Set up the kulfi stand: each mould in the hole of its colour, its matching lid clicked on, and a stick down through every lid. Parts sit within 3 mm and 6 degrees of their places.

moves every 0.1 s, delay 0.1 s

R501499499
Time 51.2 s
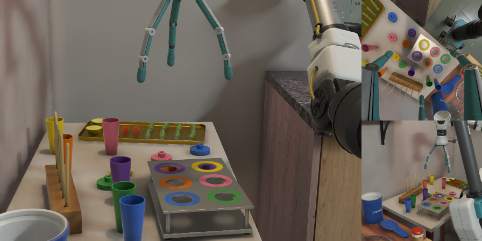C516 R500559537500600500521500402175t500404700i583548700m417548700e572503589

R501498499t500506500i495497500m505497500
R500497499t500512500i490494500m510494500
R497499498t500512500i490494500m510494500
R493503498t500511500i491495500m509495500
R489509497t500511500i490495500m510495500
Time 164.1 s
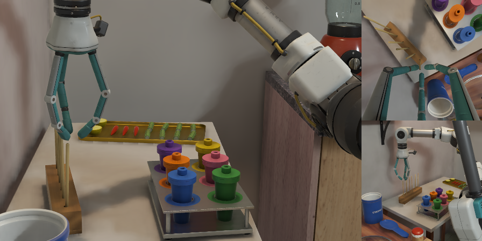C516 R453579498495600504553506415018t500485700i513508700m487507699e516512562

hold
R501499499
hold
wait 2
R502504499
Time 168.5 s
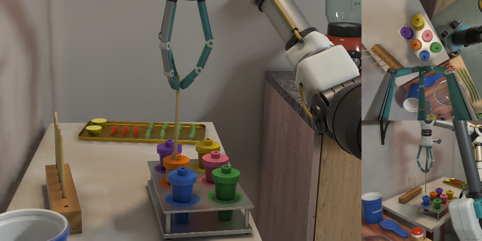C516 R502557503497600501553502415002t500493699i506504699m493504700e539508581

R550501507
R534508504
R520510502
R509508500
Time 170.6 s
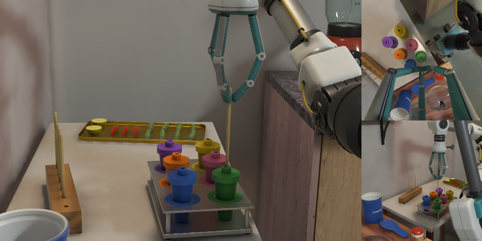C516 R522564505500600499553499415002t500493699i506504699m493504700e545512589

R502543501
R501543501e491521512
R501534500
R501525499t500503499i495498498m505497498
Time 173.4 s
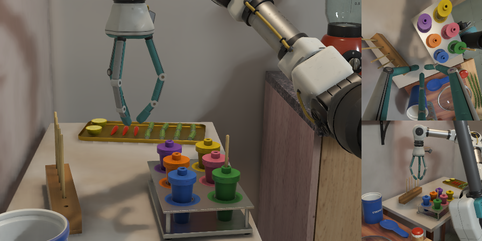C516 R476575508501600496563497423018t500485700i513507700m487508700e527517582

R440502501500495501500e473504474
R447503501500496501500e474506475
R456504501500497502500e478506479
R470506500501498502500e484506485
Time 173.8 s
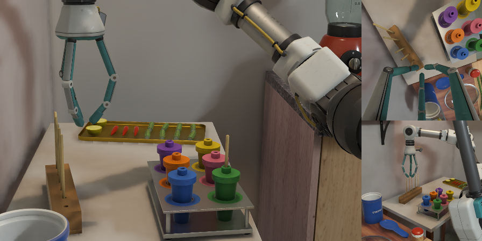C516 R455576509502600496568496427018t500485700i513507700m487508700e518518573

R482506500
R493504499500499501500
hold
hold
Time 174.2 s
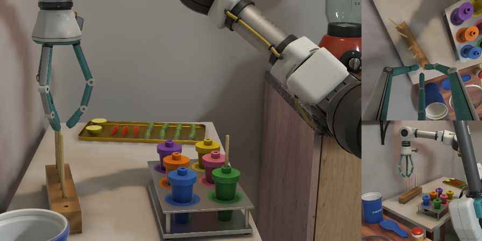C516 R446578510501600497569497428018t500485700i513507700m487508700e514519569

hold
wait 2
R501498500
R502497500
hold
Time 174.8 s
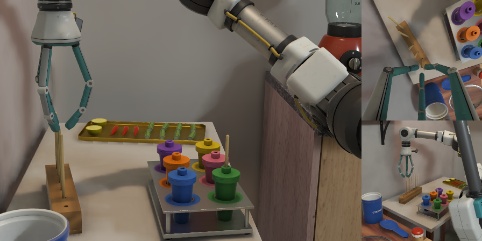C516 R446579510500600497570497428018t500485700i513507700m487508700e514519569

R502498499
hold
hold
R502505500
R503511500
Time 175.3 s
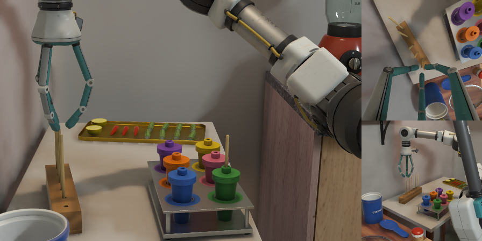C516 R446578510500600497570497428018t500485700i513507700m487508700e514519569

R503518500499500501500
R502520500t500503500i497499500m503498500
R502517499t500504499i494497498m506496498
R501512499t500502500i498499500m502498500
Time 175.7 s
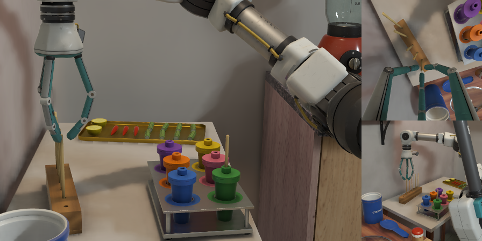C516 R447585510500600496570497428015t500486699i512507700m488507700e515521571

R501507499
hold
hold
Rt500503500i497498500m503498500
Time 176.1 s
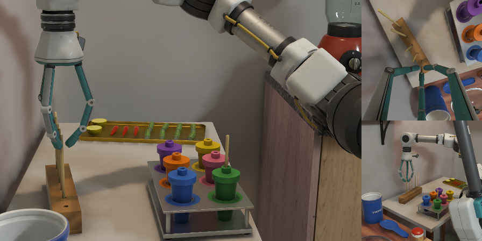C516 R446587510500600496570497428012t500487699i510506700m490506700e514522572

Rt500505500i495497500m505497500
Rt500505500m506497500
Rt500505500i495497500m506497500
Rt500502499i496498498m504498498
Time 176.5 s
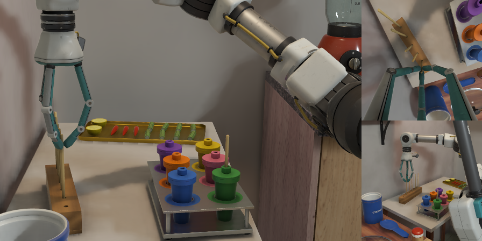C516 R446587510500600496570497428004t500491700i507504700m493504701e514522572

Rt500504498i493496497m506496497
hold
Ri495497498
hold
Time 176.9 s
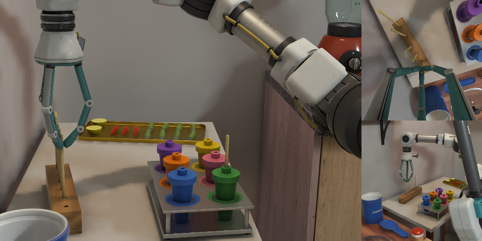C516 R446587510500600496570497428002t500492699i506503700m494503700e514522572

hold
R501492499
R502485500
R502471500e500497496
R505461502
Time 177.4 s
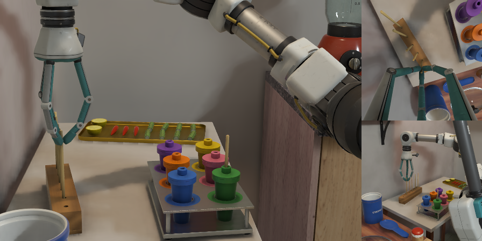C516 R446585510500600496570497428002t500492699i507503700m494503700e515522572

R516457508
R530458515
R545466522501500500500
R554474527
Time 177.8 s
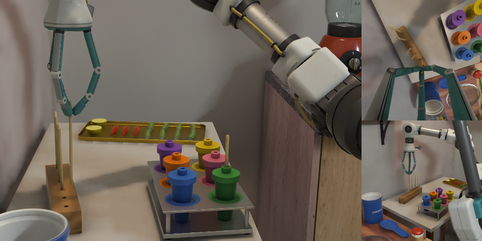C516 R452571514499600496570497428002t500492699i507503700m494503700e518518573

R558482529e531508539
R559485530502500499500e530513539
R560487530e535511537
R560487529502500499500e542504532
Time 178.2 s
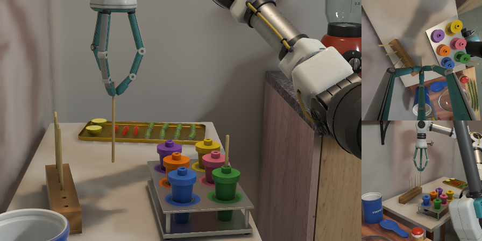C516 R472565524499600497570498428002t500492699i507503700m494503700e530519586

R561487529e549500530
R560487529e552499527
R560488530501500499500e553501525
R559488530502500499500e553504522
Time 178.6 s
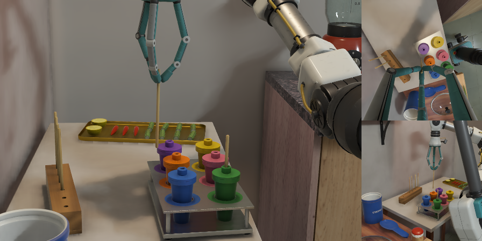C516 R493561534499600498569499428002t500492699i507503700m494503700e547519596

R555490527e550507519
R549492524e544509516
R537497517e533509513
R525500511e521508509
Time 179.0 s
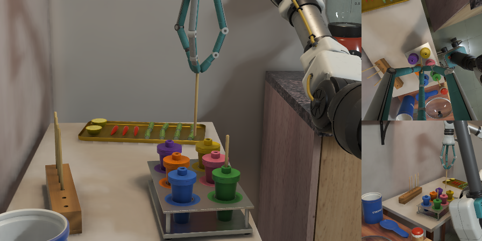C516 R511558543499600499569500428002t500492699i507503700m494503700e566521603

R513502505
hold
hold
hold
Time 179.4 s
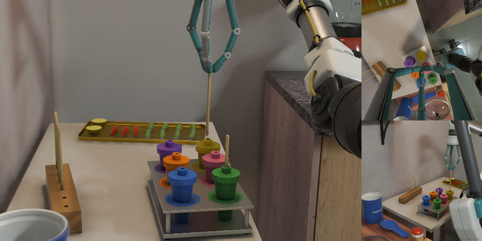C516 R516559545500600499569500428002t500492699i507503700m494503700e571522605

R503499497e502499500
R504501496e505498499
R504502497e507497499
R503504498e506499500
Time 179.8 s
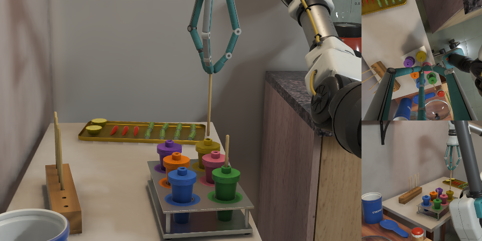C516 R516559545500600500570500428002t500492699i507503700m494503700e573521604

R501506499e506500501
R501508499e505502501
hold
hold
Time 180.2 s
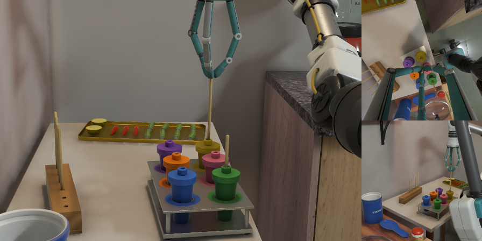C516 R516562545500600500569500428002t500492699i507503700m494503700e575520604

hold
hold
R500507500499500500500e503504503
R500516501498500500500e506507505
R499529501497500500500e503517511
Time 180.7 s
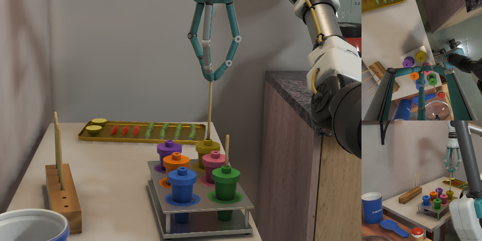C516 R516563545500600499570499428002t500492699i507503700m494503700e576520604

R500539501e496528516
R499544501498500500500
R500544500
R501535499
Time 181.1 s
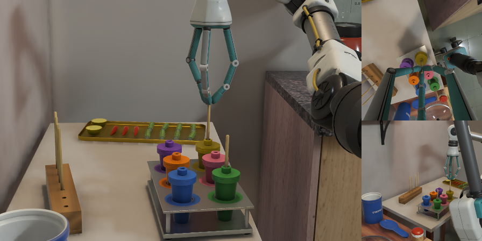C516 R515577545500600496569497428002t500492699i507503700m494503700e576527608

R502525499500500500500t500502499i496497498m504498498
R501514499t500501500i499499500m502499500
R501507499t500499500i501500500m499500500
Rt500499500i501501500m499501500
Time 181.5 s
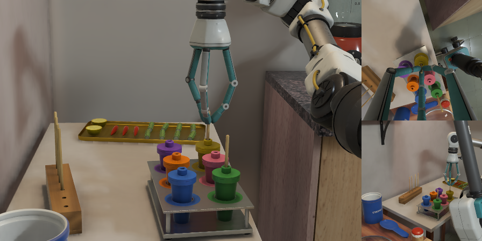C516 R515586545501600496569497428003t500491699i507503700m493503700e575534611

Rt500498500i502501500m498501500
R501499499t500498500i502502500m498501500
Rt500494500i505503500m494504500
Rt500496500i505503500
Rm496503499
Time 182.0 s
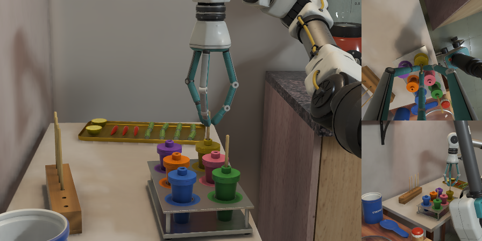C516 R516586545501600496569497428011t500487699i510506700m490505700e574535611

hold
R501494499i500500499
R501488498
R498479497
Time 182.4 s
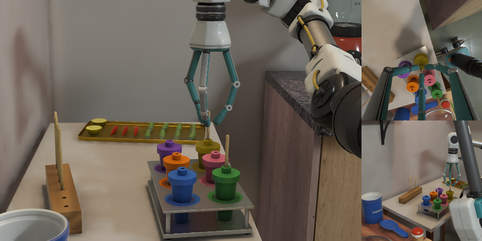C516 R516586545501600496569497428018t500485699i514508700m487508699e574534611

R493471495500499500500
R479471491500497500500
R464476485500494500500
R452485480500493500500
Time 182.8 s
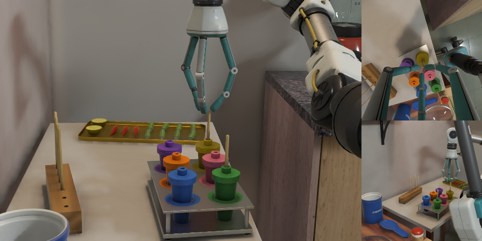C516 R513578544501600496570497429018t500485699i513507699m486508699e574527608

R445492478500492501500
R443497477500492501500
R443499477500492501500
R443501476500492501500
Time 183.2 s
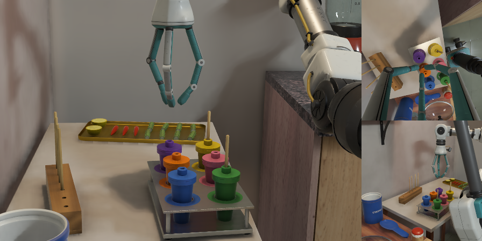C516 R495574538502600496576496436018t500485699i513507699m486508699e562513597

R443501476500492502500
R443501477500492502500
R443501477500491502500e451500469
R443501477500491501500e447508470
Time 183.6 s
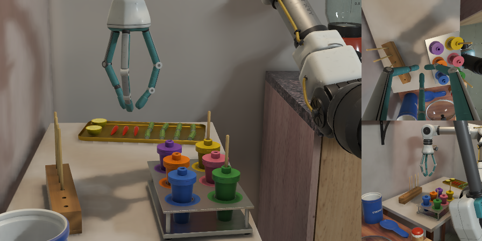C516 R474575530502600497582497443018t500485699i513507699m486508699e547506584

R443502477500492501500e446514471
R448501479500493501500e451516473
R456500481500494501500e457518476
R467500486500495501500e467517482
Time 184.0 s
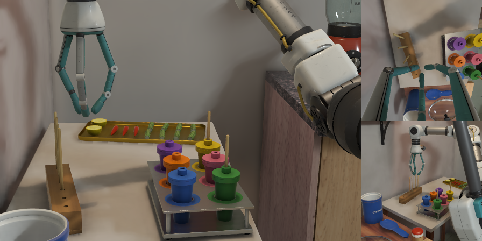C516 R454576523502600497588497452018t500485699i513507699m486508699e529509574

R478500490e477514488
R489499494500498501500
hold
hold
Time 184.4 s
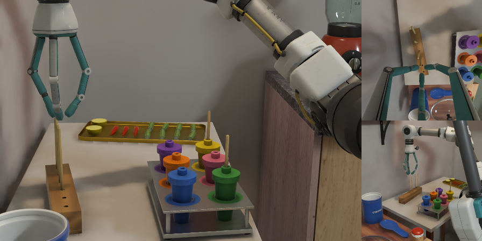C516 R444576520502600497590497456018t500485699i513507699m486508699e520513568

hold
R501500500
hold
R501500499e498501500
R501500499e498498500
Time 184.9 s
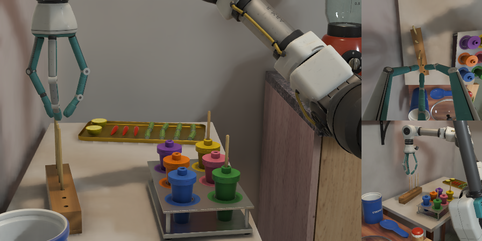C516 R444576519501600498590498456018t500485699i513507699m486508699e519513568

Re498494499
Re499492499
R501500499e499490499
Re499488498
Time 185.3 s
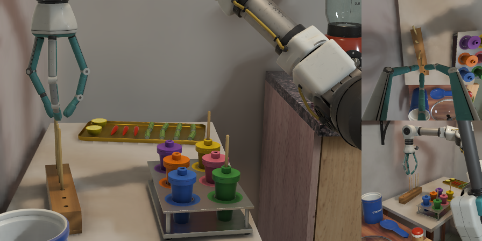C516 R444576519501600497590498456018t500485699i513507699m486508699e520510568

Re499486498
Re499486498
Re499486498
Re499486498
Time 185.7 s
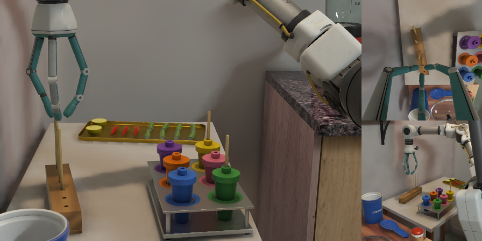C516 R444576519501600497590498456018t500485699i513507699m486508699e520505568

Re499486498
R502499499e499486498
Re499487498
R502498499e499489499
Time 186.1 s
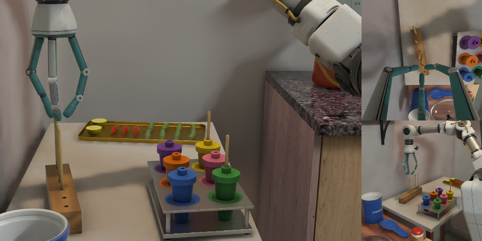C516 R444577519502600498590498456018t500485699i513507699m486508699e521499567

Re499491499
Re499493499
R501498499e499495499
R501497499e500496500
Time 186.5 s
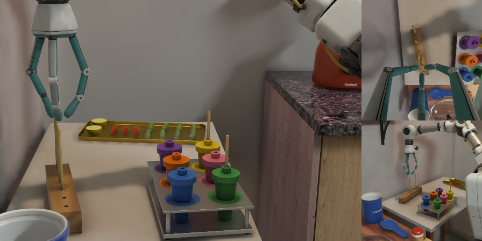C516 R444577519502600498590497456018t500485699i513507699m486508699e521495566

hold
hold
hold
R501500500
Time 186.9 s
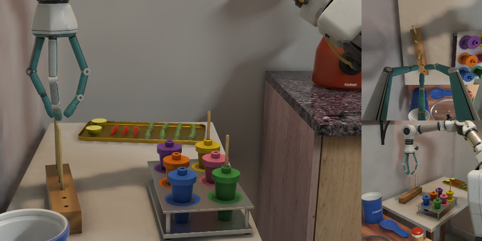C516 R444576519501600497590498456018t500485699i513507699m486508699e521493566

R501502500e497509504
R502504500e496512506
R501505500e496512506
Re497509504
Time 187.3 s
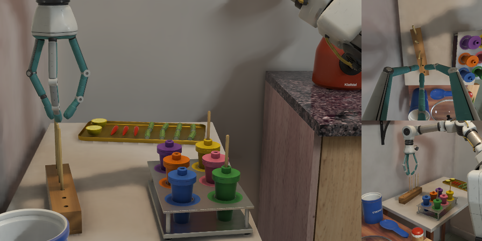C516 R444577519501600497590498456018t500485699i513507699m486508699e520495567

hold
hold
hold
R501504499
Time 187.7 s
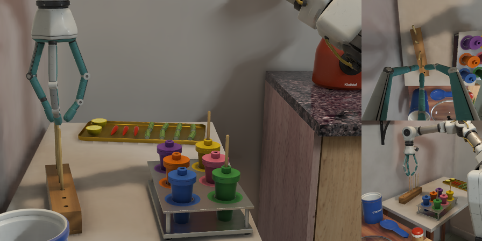C516 R444579520501600497590498456018t500485699i513507699m486508699e520496568

R501511500499500500500
R501518500
R501520500498500501500t500503500i498499500m502499500
R501517499t500503499i497498499m503498499
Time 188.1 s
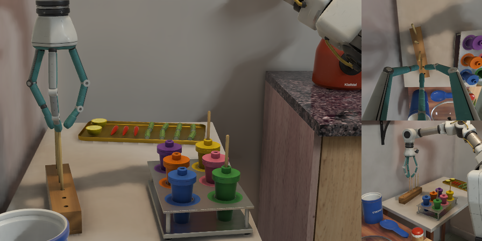C516 R443583520502600497590497456018t500485699i513507699m486508699e519497568

R502512499t500504499i495498499m505497499
Rt500501500i500501500m500499500
Rt500503499i497499499m503498499
Rt500498501i502501501m499501501
